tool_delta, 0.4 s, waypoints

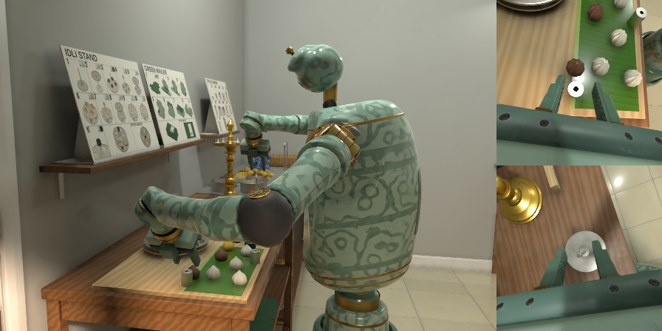R 41 242 1712, 13 88 46, 95 1 -30, 40. L -148 369 997, 20 76 61, 95 0 -31, 42. Base. Camera 448, 0 14 99, 100 -1 0

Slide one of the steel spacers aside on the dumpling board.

R500500500500500500500 L492499513 B500500500
